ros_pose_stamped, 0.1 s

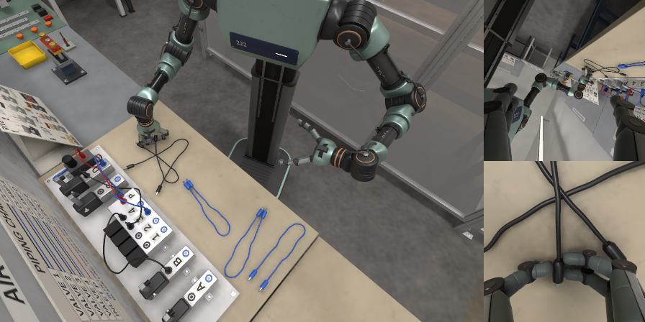R 359 -382 818, -3 -7 -100, 62 -78 4, 12, tips 0 -22 127, 12 7 129, -12 6 130. L 301 188 1061, -23 -91 -34, 93 -10 -36, 126, tips 0 75 145, 12 -74 147, -12 -74 147. Base. Camera 833 212 1780, -48 -18 -86, -39 92 2
right_pose: {position: {x: 0.3591, y: -0.3818, z: 0.8180}, orientation: {x: 0.943, y: 0.329, z: -0.028, w: 0.029}}
right_gripper: {position: 0.0116}
right_thumb: {thumb_x: 0.0000, thumb_y: -0.0224, thumb_z: 0.1274}
right_index: {index_x: 0.0115, index_y: 0.0070, index_z: 0.1288}
right_middle: {middle_x: -0.0115, middle_y: 0.0057, middle_z: 0.1302}
left_pose: {position: {x: 0.3009, y: 0.1885, z: 1.0611}, orientation: {x: 0.536, y: 0.621, z: -0.512, w: 0.255}}
left_gripper: {position: 0.1261}
left_thumb: {thumb_x: 0.0000, thumb_y: 0.0751, thumb_z: 0.1455}
left_index: {index_x: 0.0115, index_y: -0.0741, index_z: 0.1465}
left_middle: {middle_x: -0.0115, middle_y: -0.0741, middle_z: 0.1465}
base: {forward: 0.0000, left: 0.0000, turn_left: 0.000}

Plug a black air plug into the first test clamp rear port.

right_pose: {position: {x: 0.3567, y: -0.3813, z: 0.8119}, orientation: {x: 0.943, y: 0.330, z: -0.031, w: 0.028}}
right_gripper: {position: 0.0135}
right_thumb: {thumb_x: 0.0000, thumb_y: -0.0247, thumb_z: 0.1297}
right_index: {index_x: 0.0115, index_y: 0.0040, index_z: 0.1308}
right_middle: {middle_x: -0.0115, middle_y: 0.0063, middle_z: 0.1304}
left_pose: {position: {x: 0.3012, y: 0.1882, z: 1.0611}, orientation: {x: 0.535, y: 0.621, z: -0.512, w: 0.255}}
